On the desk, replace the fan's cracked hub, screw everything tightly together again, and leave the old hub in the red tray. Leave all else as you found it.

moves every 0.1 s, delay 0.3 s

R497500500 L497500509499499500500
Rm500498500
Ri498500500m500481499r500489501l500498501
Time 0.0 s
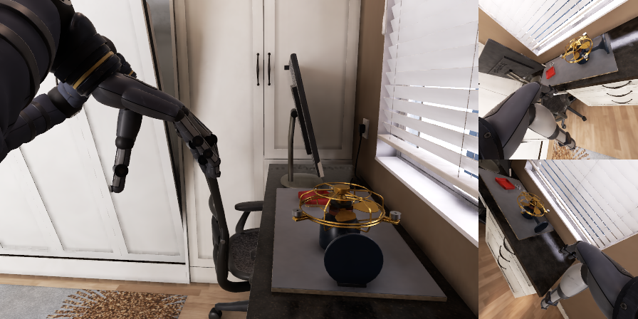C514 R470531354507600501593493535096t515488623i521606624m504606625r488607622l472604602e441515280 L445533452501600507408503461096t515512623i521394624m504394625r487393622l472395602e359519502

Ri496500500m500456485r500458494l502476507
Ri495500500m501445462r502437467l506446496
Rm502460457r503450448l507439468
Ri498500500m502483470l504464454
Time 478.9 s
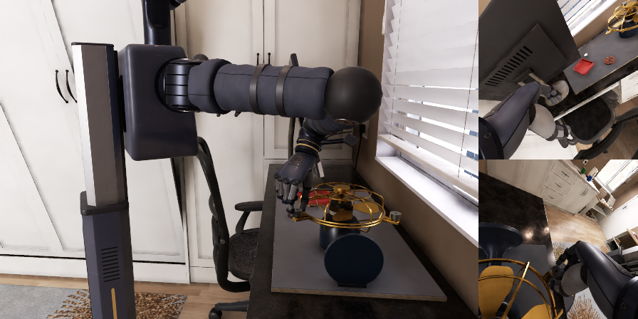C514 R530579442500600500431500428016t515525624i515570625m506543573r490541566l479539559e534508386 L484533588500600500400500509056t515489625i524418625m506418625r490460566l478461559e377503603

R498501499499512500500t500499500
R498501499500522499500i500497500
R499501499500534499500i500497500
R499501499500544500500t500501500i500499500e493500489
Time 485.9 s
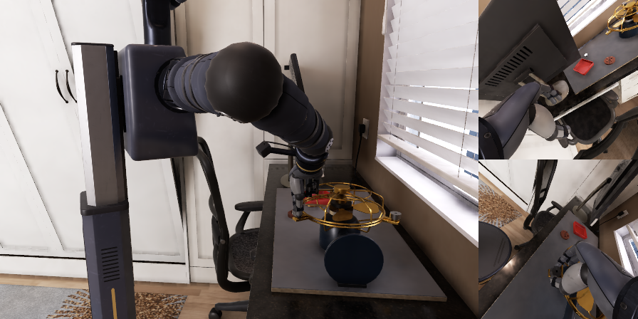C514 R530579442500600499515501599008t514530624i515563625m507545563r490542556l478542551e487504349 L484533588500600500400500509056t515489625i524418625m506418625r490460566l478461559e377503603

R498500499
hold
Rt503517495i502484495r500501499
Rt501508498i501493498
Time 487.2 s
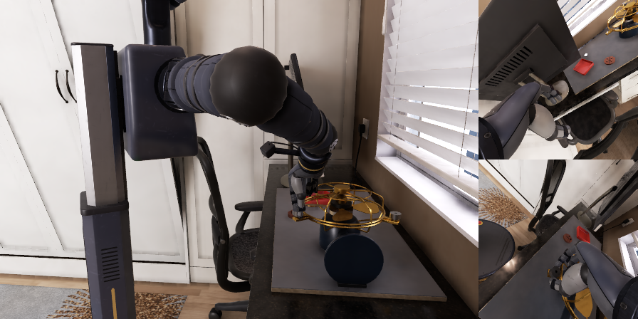C514 R530579442500600500486500599016t514525624i515567625m507545563r490541557l478541552e493504351 L484533588500600500400500509056t515489625i524418625m506418625r490460566l478461559e377503603

R498502499500450500500r500500502
R499501499499451500500m499500502r500500502
R498501499499451500500r500500502l500500501
R498501499499450500500m500500502
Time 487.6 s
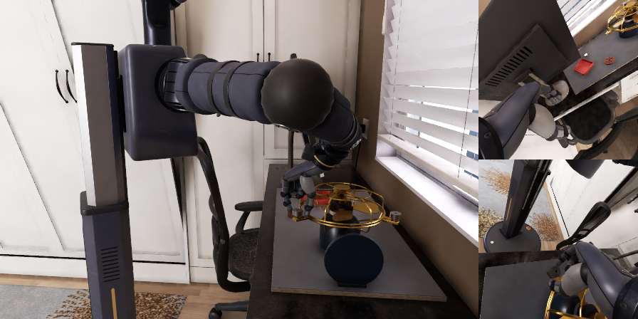C514 R530579442500600501418500557019t514523624i515571625m507544570r490540564l479540558e514507363 L484533588500600500400500509056t515489625i524418625m506418625r490460566l478461559e377503603

R498501499499450500500m500500502e540502546
R498501499500451500500
R499501499500455499500
R498501499499465499500m500500501
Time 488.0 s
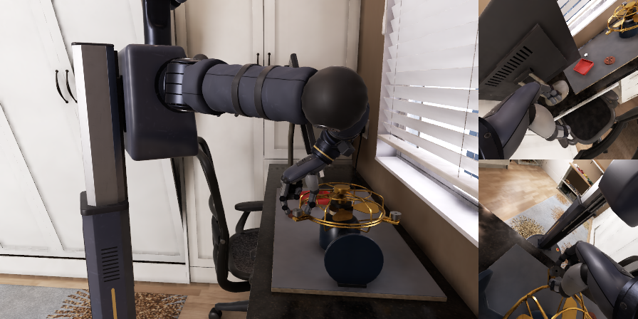C514 R530579442500600500401500485019t514523624i515571625m506544572r490540566l478540559e528509376 L484533588500600500400500509056t515489625i524418625m506418625r490460566l478461559e377502603

R498501499499476500500e517500527
R498501499499489500500
hold
R498501499500500500500
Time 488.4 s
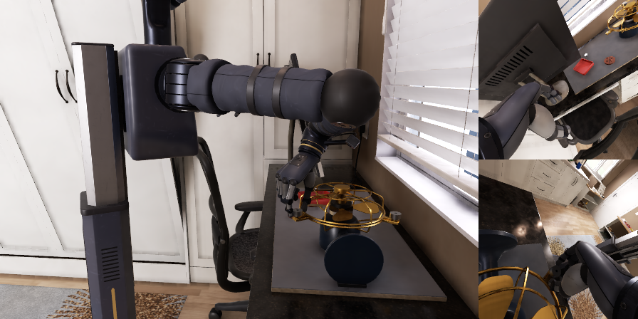C514 R530579442500600500424500435019t514523624i515571625m506544574r490540566l478540559e533509384 L484533588500600500400500509056t515489625i524418625m506418625r490460566l478461559e377502603

hold
hold
Rt501504500i500496500
R499501499500501500500
Rt501504500i500495500
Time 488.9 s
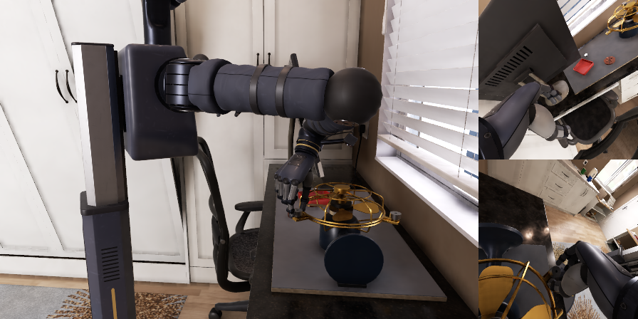C514 R530579442500600500431500427019t514523624i515571625m506544574r490540566l478540559e534508386 L484533588500600500400500509056t515489625i524418625m506418625r490460566l478461559e377502603

R499501500500501500500t500503500i500495500
R498501500t500503500
R498501499500503499500t500503500i499500500
R498501499500511499500t500505499i501493498m500500499r500500499
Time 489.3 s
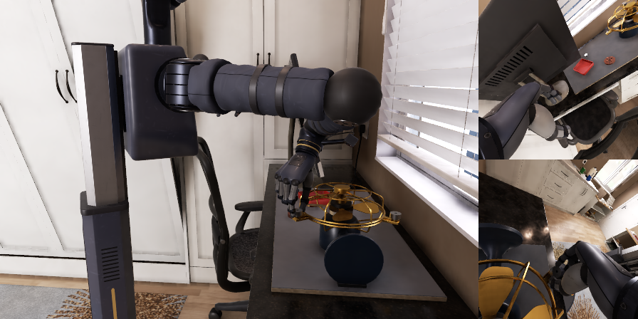C514 R530579442499600500431500428012t515528624i515566625m506544574r490540566l478540559e534508385 L484533588500600500400500509056t515489625i524418625m506418625r490460566l478461559e377502603

R498501499500522500500t501512496i502485495m500500497r500500497l501500498
R499501499500535500500t502518494i503480493
R499500499500544500500i502483494m500500497r500500497l501500497
R499500499500548500500t503518495i503482494m500500497r500500497e490498486
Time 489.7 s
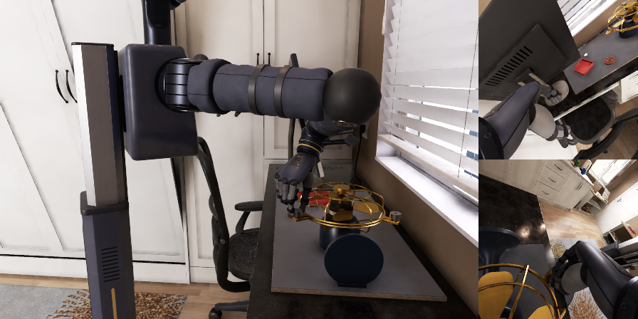C514 R530579442500600500422500437009t515529624i515564625m506544573r490540565l478540559e534509384 L484533588500600500400500509056t515489625i524418625m506418625r490460566l478461559e377502603

R499500499500549500500m500500497l500500498
R499500499500549500500t503518494m500500497r500500497l500500498
R498501499500549500500m500500497l500501498
R498501499500549499500
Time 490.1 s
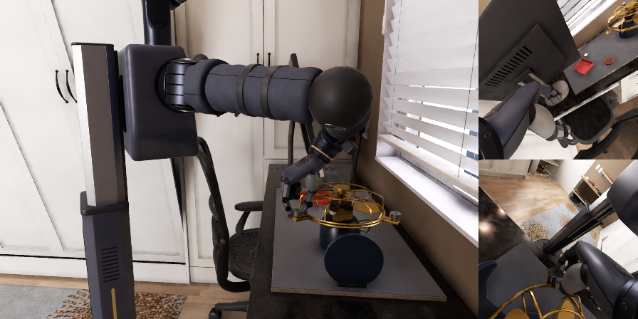C514 R530579442500600500400500499008t514530624i515563625m506544569r490540561l479540556e526508374 L484533588500600500400500509056t515489625i524418625m506418625r490460566l478461559e377503603

R498500499500549499500m500500497r500501497l500501498
R498500499500549500500
R498501499500548500500
R498501499500546499500t504518494m500501498r500501499l500501498
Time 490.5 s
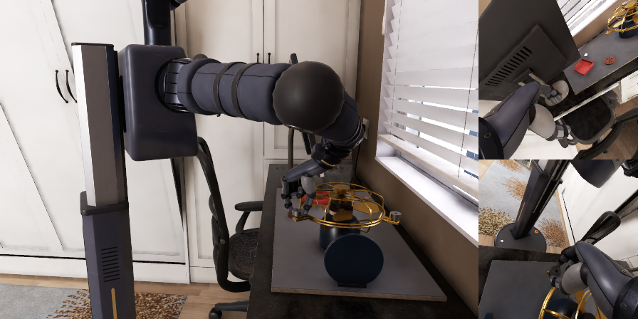C514 R530579442500600499433500574008t514531624i516563625m506544566r490540559l479541553e507507358 L484533588500600500400500509056t515489625i524418625m506418625r490460566l478461559e377503603

R498500499501544499500
R498500499501538500500
R498501499500530500500r499502499
R498500499500518500500
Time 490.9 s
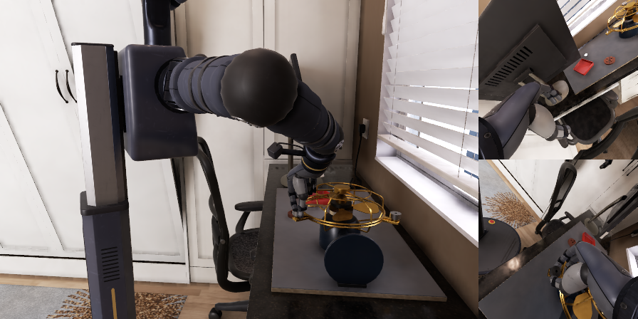C514 R530579442500600499488501599008t515530624i516563625m506545563r490541557l478542551e494505352 L484533588500600500400500509056t515489625i524418625m506418625r490460566l478461559e377503603

R498500499500507500500
hold
hold
Rt502512497i501488497
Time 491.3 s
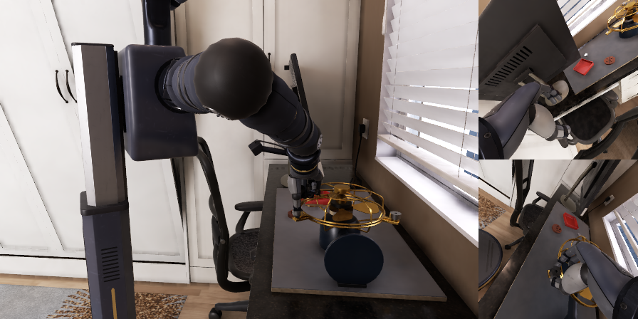C514 R530579442500600500526500597008t515530624i516563625m506545563r490543556l478542551e487502349 L484533588500600500400500509056t515489625i524418625m506418625r490460566l478461559e377503603

R498501499500498500500t500503499i500497499
R498501499500489500500t500499500i500501500
R498501499500479500500t500498500i500502500
R498501499500469500500t500497500i500503500
R499501499500462500500t500496500i501504500
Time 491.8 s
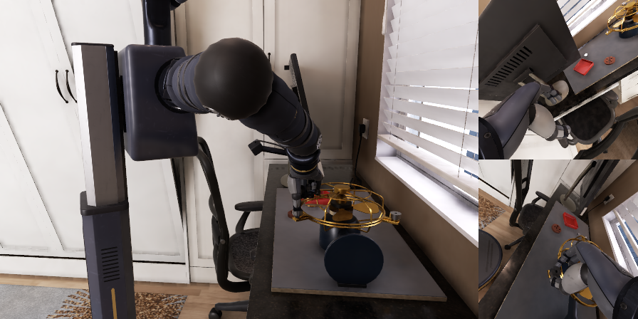C514 R530579442500600500523500597010t514529624i515564625m506545563r489543556l478542551e487502349 L484533588500600500400500509056t515489625i524418625m506418625r490460566l478461559e377503603

R499501499500456500500
R498501499500452500500i500502500m500499504r500499502l500499501e559513529
R498501499500451500500t500499500i499501500m500498507r500498506l501498505
R499501499500451500500i499501500m500498507r500499504l500498504e560510540
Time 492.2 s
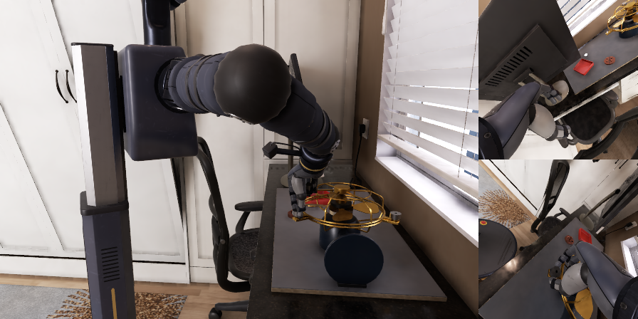C514 R530579442500600500482500598015t515526624i516567625m506545563r489543556l478542551e494504351 L484533588500600500400500509056t515489625i524418625m506418625r490460566l478461559e377503603

R498502499500450500500t500499500m500500506r501497504l501498504
R499501499500450499500m500500502r501498504l501499504
R498501499499451500500m500500502l501500504e549505548
R498501499499451500500m500500502r500500502
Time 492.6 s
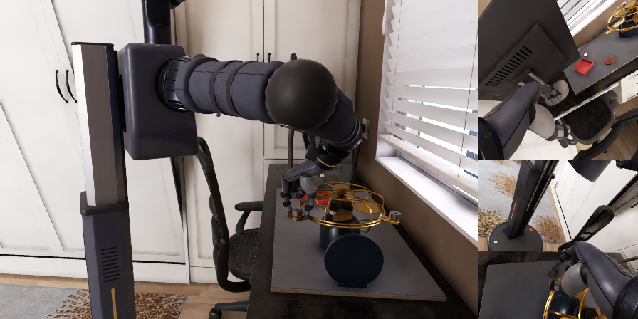C514 R530579442500600500420499561017t515524624i515569625m506543569r490542560l478540554e511507361 L484533588500600500400500509056t515489625i524418625m506418625r490460566l478461559e376502603

R498501499499451500500r500500502
R498501500500451500500m500501502l500500501e534501546
R498501500500457499500r499501501
R499501499499467499500
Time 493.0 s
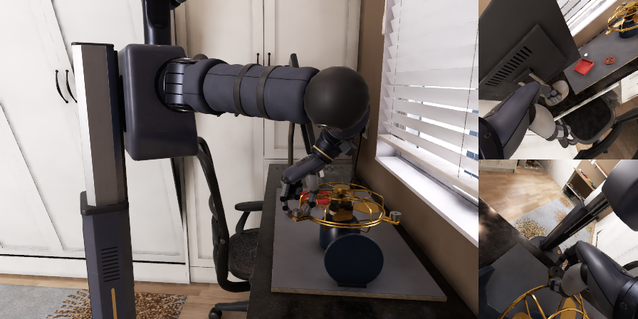C514 R530579442500600500401500489018t515524624i515570625m507543572r491540564l479539559e526509374 L484533588500600500400500509056t515489625i524418625m506418625r490460566l478461559e377502603

R498501498499480500500
hold
hold
hold
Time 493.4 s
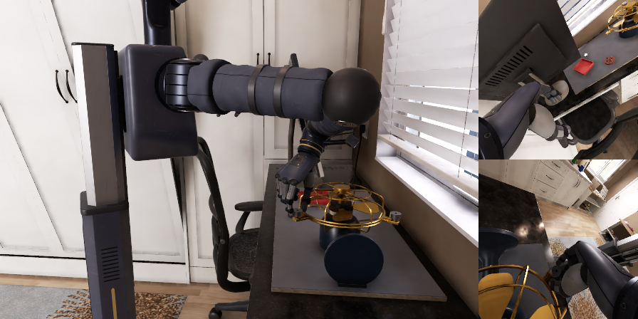C514 R530579442500600500427500432018t515524624i515570625m507544574r490540566l479539560e534509385 L484533588500600500400500509056t515489625i524418625m506418625r490460566l478461559e377503603

Ri500499500
R498501500t500504500i500495500
hold
R498501500500501500500i500495500
Rt500503500i500496500
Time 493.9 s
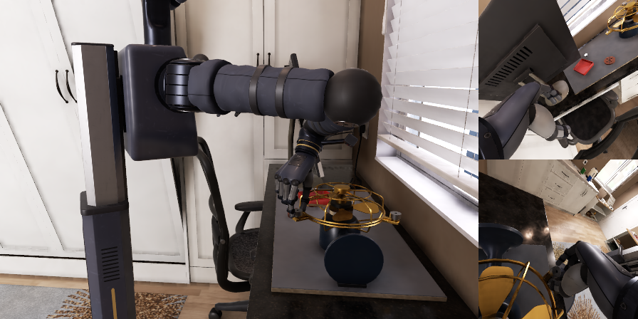C514 R530579442500600500431500427018t515524624i515570625m507544574r490540566l479539560e534509386 L484533588500600500400500509056t515489625i524418625m506418625r490460566l478461559e377503603

R499501499500501500500t500503501i500499500
R499501499500503500500t500501500
R499501500500511499500t501505499i501491498m500500499l500500499
R498501499500522499500t501513496i502483495m500500497r500500497l500500497
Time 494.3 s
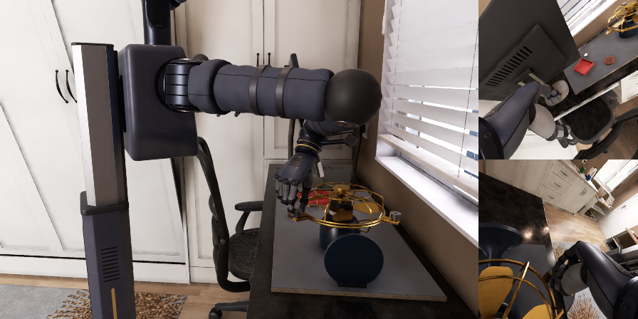C514 R530579442500600500430500428012t515528624i515565626m507544574r490540566l479539560e534509385 L484533588500600500400500509056t515489625i524418625m506418625r490460566l478461559e377503603

R498501499500535500500t502518494i503478492l501500497
R499501499500544500500i503481493m500500497r500500497e494501492
R499500499500548500500t503516495i503483494m500500497r500500497l501501498
R499500499500549500500t503514496i502485495m500500497l501501498
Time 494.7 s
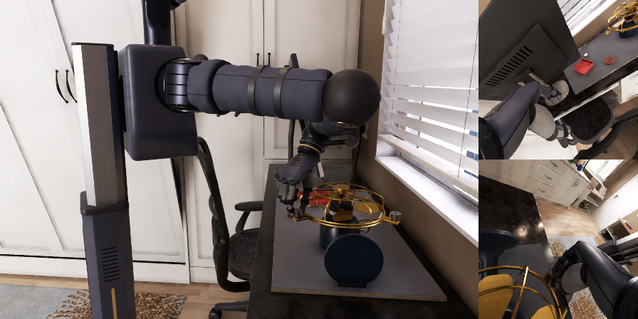C514 R529579442500600500415500447009t514529624i515563625m507544572r490540564l478539558e531509380 L484533588500600500400500509056t515489625i524418625m506418625r490460566l478461559e377503603

R499501499500549500500t504516495i503483494m500500497r500500497l500500498
R499500499500549499500t503518495i503482494m500500497r500501497l500500498
R499500499500549499500t503519494i503481493m500500497l500500498
R498501499501549500500t503518494m500500497r500501498l500501498
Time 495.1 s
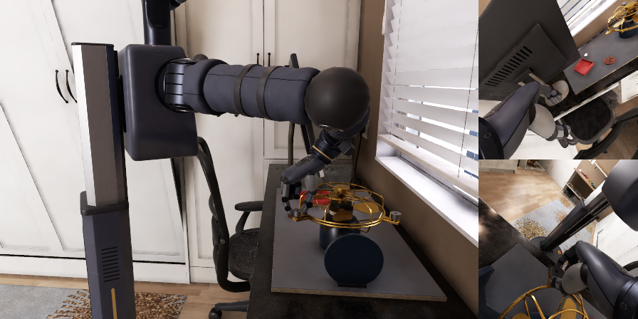C514 R530579442500600500400500508009t514529624i515562625m507544569r490540561l479540555e523509371 L484533588500600500400500509056t515489625i524418625m506418625r490460566l478461559e377503603

R498501499501549500500t503517495i503482494m500500497r500501498l500501498
R498500499500548499500t503511497i502488497
R498500499500546499500t503512497m500501498r500501499l500501499
R498501499500544500500t503513497i502486496r500501499
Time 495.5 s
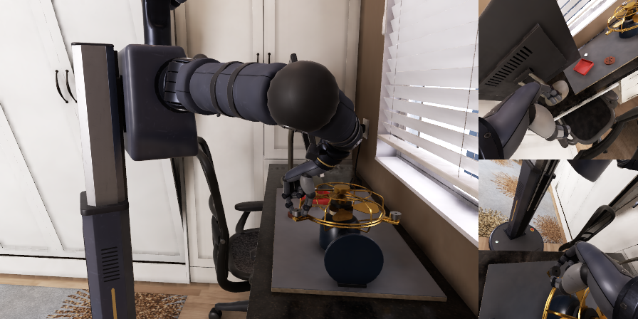C514 R530579442500600500433500574008t514530624i515562625m507544565r490541558l478541553e507507358 L484533588500600500400500509056t515489625i524418625m506418625r490460566l478461559e377503603

R498501499500538500500t503512497i502487496
R498501499500530500500t503510498i501490497r500501499e505506502 Le526500513
R498501499501518500500t503508498i501492498
R498500499500507500500t503507498i501494498m500500501
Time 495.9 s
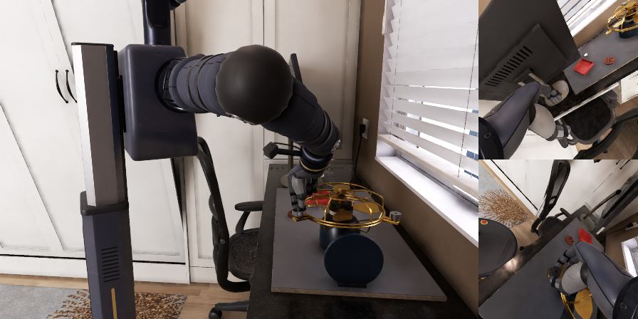C514 R530579442500600499504501600009t514529624i515562626m507545562r490542556l478542551e489502350 L484533588500600500400500509056t515489625i524418625m506418625r490460566l478461559e377503603

R497501499t502504499i500496499m500499502r500500501l501499501
Rm499499503r500499503l501499502
Rt502505499m499499503
Rm500500503r500499503l500499502
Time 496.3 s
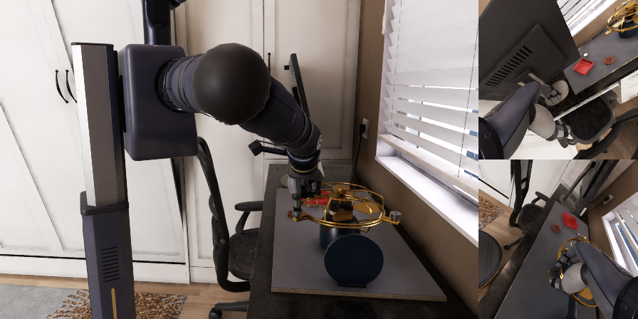C514 R530579442500600500526500597010t515529624i515563626m507545563r490543556l478542551e486503349 L484533588500600500400500509056t515489625i524418625m506418625r490460566l478461559e376502603

hold
R497501498
hold
hold
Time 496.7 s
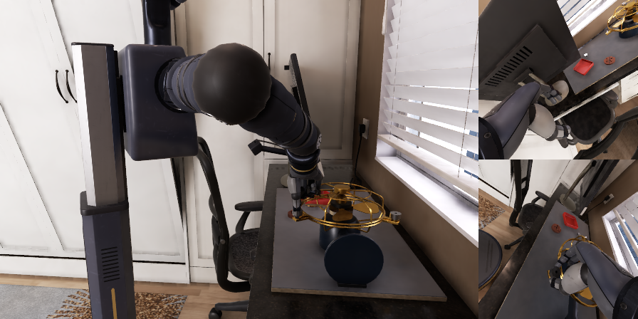C514 R530579442500600500526500597010t515528624i515563626m506544566r490542559l478540554e486503349 L484533588500600500400500509056t515489625i524418625m506418625r490460566l478461559e376502603

Rt501504499
R497502499500498500500t500502500i500498500
R498502499500489500500t500499500i500501500
R498501498500479500500t500498500i500502500
R498501498500469500500t500497500i500503500
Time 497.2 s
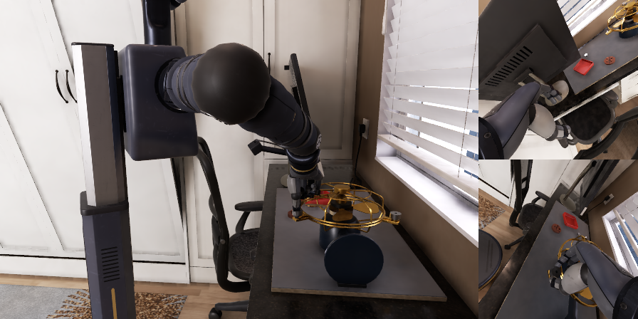C514 R530579442500600500525500597010t515528624i515564626m507544567r490541560l478540554e486503349 L484533588500600500400500509056t515489625i524418625m506418625r490460566l478461559e376502603

R499501499500462500500t500496500i500503500
R499501499500457500500t500496500i500505499m500500502r500500502l500500502
R498501499500453500500t500498500m500499504r500498503
R498501500501450500500i500502500r500499504l500500503
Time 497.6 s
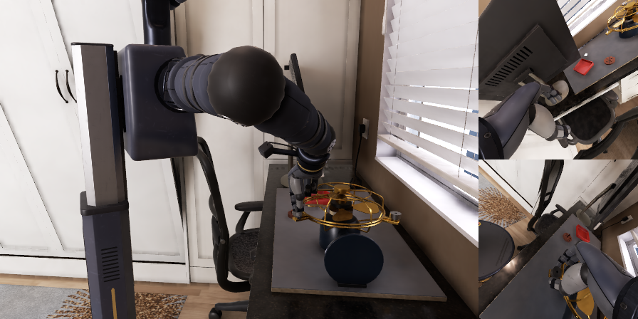C514 R529579442500600499489500599014t515526624i515567626m507544567r490541560l478540554e491504350 L484533588500600500400500509056t515489625i524418625m506418625r490460566l478461559e376502603

R499501500500450500500m500499504r500499503e561508540
R499501499500450500500m499500502
R499501499500450499500m499500502r500500502l500500501
R498501499500451500500m500501502l501499502e548506547
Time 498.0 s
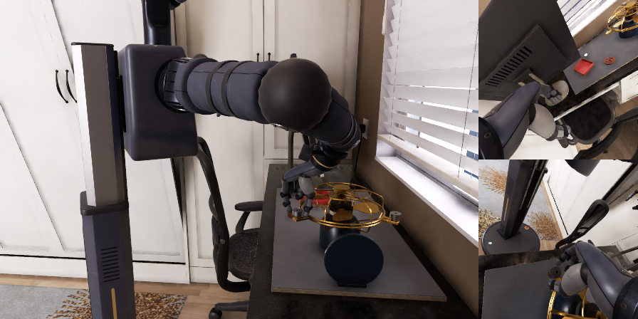C514 R529579442500600500420500561019t515523624i515571626m507543571r490540564l478540557e511507361 L484533588500600500400500509056t515489625i524418625m506418625r490460566l478461559e376502603

R498501499499451500500
R498501499499451499500
R498501499499451499500e533502544
R498501499499457500500
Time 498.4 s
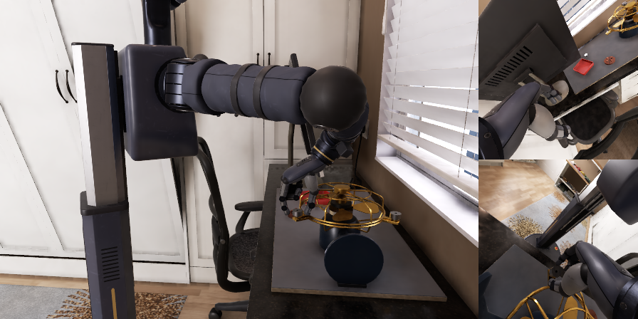C514 R530579442500600501400500499019t515523624i515571626m506543574r490540566l479539559e523509370 L484533588500600500400500509056t515489625i524418625m506418625r490460566l478461559e376502603

R498501499499468500500
R498501499500481500500
R499501499500492500500
hold
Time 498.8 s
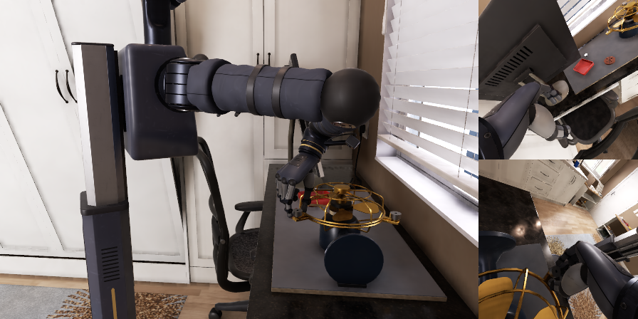C514 R529579442500600500423500436019t515523624i515571626m507544574r490540566l479539559e533509383 L484533588500600500400500509056t515489625i524418625m506418625r490460566l478461559e376502603

hold
hold
hold
hold
hold
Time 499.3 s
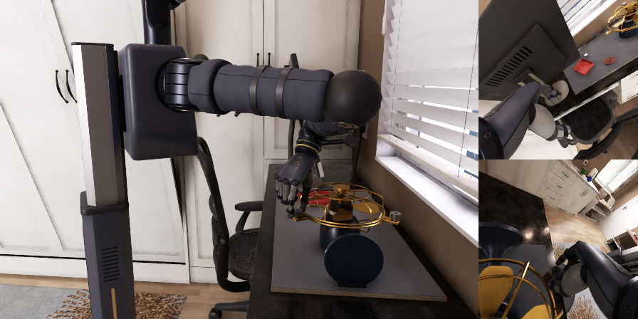C514 R530579442500600500431500427019t515523624i515571626m507544574r490540566l479539559e534509385 L484533588500600500400500509056t515489625i524418625m506418625r490460566l478461559e376502603

R499501500
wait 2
Rt500501500i500497499
Rt500505500i500493499
R498501498500501499500i500494500
Rt500505500i500496500
R498500499500501500500t500502500i500499500
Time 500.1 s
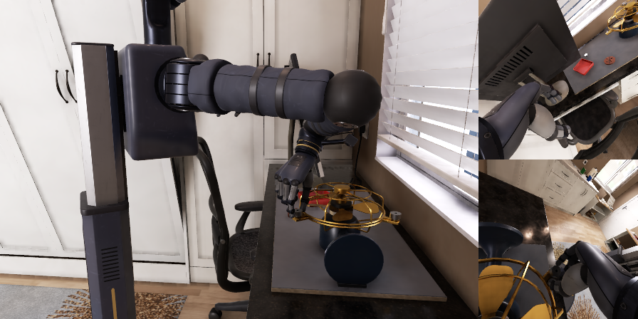C514 R530579442500600500431500427016t515525624i515568625m507544574r490540566l479539559e534509386 L484533588500600500400500509056t515489625i524418625m506418625r490460566l478461559e376502603

Rt501507498i501493498m500500499r500500499
R499501499499503500500t501514496i502486496m500500497r500500497l500500498
R499501499499511500500t502519494i503481494
R498500499500521500500i503482494m500500497r500500497l501500497e503498505
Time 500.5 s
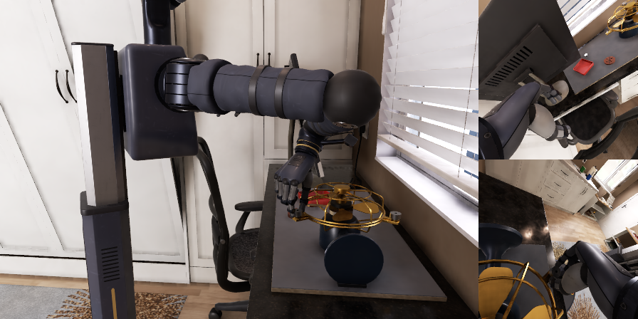C514 R530579442500600500430500428012t515527625i515565626m507544574r490540566l479539559e534509385 L484533588500600500400500509056t515489625i524418625m506418625r490460566l478461559e376502603

R499501499500534499500t502519494i503481493m500500497r500500497
R499501499500545499500t503520494m500500497l501501498
R498500499501549500500t504519494m500500497r500500497l500500498
R499500499501549500500
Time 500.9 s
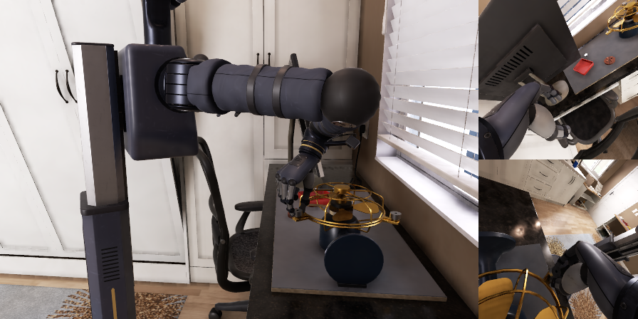C514 R530579442500600500415500447009t514529624i516563625m507544571r491540563l479539557e533509383 L484533588500600500400500509056t515489625i524418625m506418625r490460566l478461559e376502603

R499501499500549500500i502483494m500500497r500500497l500500498
R498501499500549500500
R498500499500549499500t505519494m500500497r499501498l500501498
R499500499500549499500
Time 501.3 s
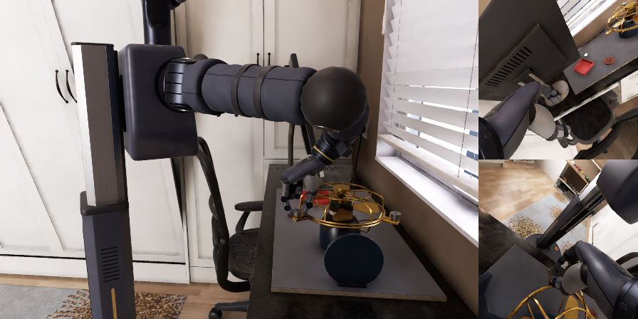C514 R530579442500600500404500527009t513530624i515563625m507544567r491540559l479539554e519509367 L484533588500600500400500509056t515489625i524418625m506418625r490460566l478461559e376502603

R499501499500549500500
R498501499500548500500i503482494m500501498r500501499l500501499
R498500499500546499500
R498501499501543499500
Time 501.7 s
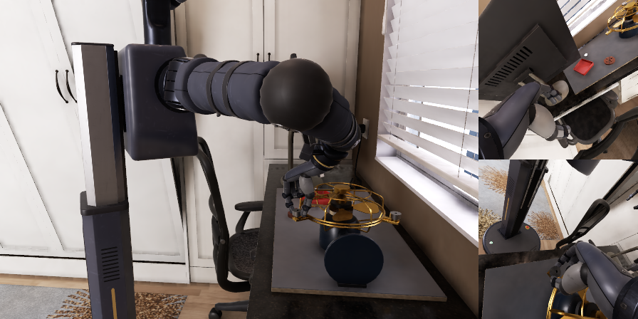C514 R530579442500600499440500580009t514530624i515563625m507544564r490541557l479540552e507507358 L484533588500600500400500509056t515489625i524418625m506418625r490460566l478461559e376502603

R498501499501537500500r500502499l500501499e497504499 Le526502513
R498500499500530500500
R498500499500519500500
hold
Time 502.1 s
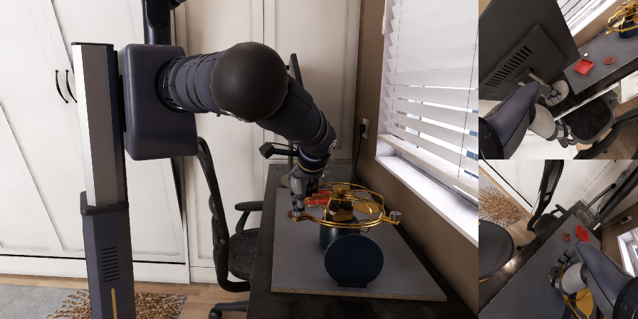C514 R530579442500600500509500600009t514530624i515563625m507545562r490542556l478542551e489503349 L484533588500600500400500509056t515489625i524418625m506418625r490460566l478461559e376501603

hold
hold
hold
hold
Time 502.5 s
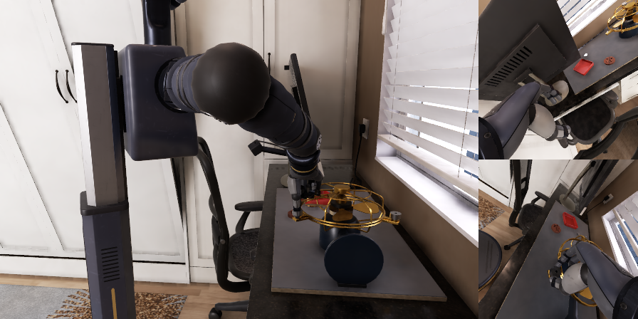C514 R530579442500600500526500597009t514530624i515563625m507545562r490543556l478542551e486503349 L484533588500600500400500509056t515489625i524418625m506418625r490460566l478461559e376501602

hold
R497500499
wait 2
Rt504513496i502488496
R497500498500498499500t501503499i501497499
R497501498500489499500t500499500i500501500
R498501498499479500500t500498500i500502500
R498501499499469500500t500496500i500502500
R499501499500462500500t500495500i500503500m500500501r500500501l500500501
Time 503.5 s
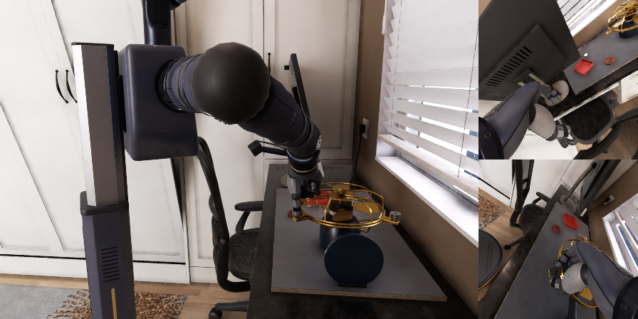C514 R530579442500600500522500597011t515529624i515564625m507545562r490543556l478542551e486503349 L484533588500600500400500509056t515489625i524418625m506418625r490460566l478461559e376501602

R499501499500457500500i500504500m500499505r500498504l500498504
R498501499500453500500m500498507r500499503l500499503
R498501499500451500500m499498508r500498506l500499504
R499501499500450500500m499500506r500499505e561508540
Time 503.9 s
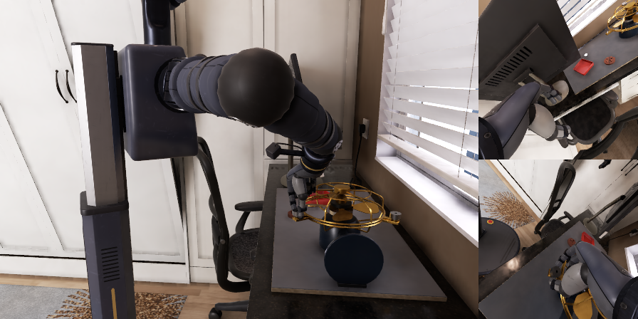C514 R530579442500600500473500596017t515524624i515568625m507545563r490543556l478542551e494505351 L484533588500600500400500509056t515489625i524418625m506418625r490460566l478461559e376501602

R499501499500450500500m500500502r500500504l501498504
R499501499499450500500m500500502r500500502
R497502499499451500500m500500502r500500502l501499503
R498501499499451500500e544505548
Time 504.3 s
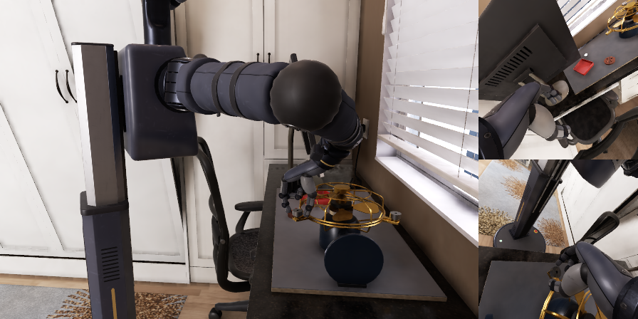C514 R530579442500600501410500544019t515523624i515571625m506543572r490541563l478540556e515508363 L484533588500600500400500509056t515489625i524418625m506418625r490460566l478461559e376501602

R498501499499451500500r500500502
R499501499499451500500
R498501499499457500500e527501538
R498501499500467499500
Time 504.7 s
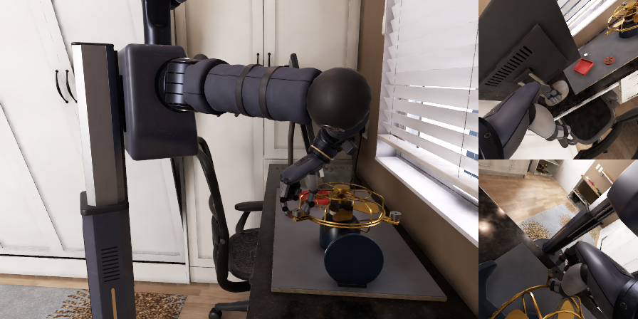C514 R529579442500600500404500471019t515523624i515571625m506543574r490541566l479539559e528509377 L484533588500600500400500509056t515489625i524418625m506418625r490460566l478461559e376501602

R498501499500480499500
hold
R499501499
hold
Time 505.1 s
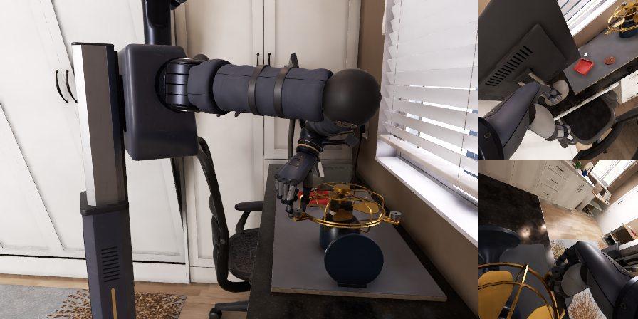C514 R529579442500600501429501429019t515523624i515571625m506543574r490540566l479539559e533509384 L484533588500600500400500509056t515489625i524418625m506418625r490460566l478461559e376501602

hold
hold
hold
hold
R499501500
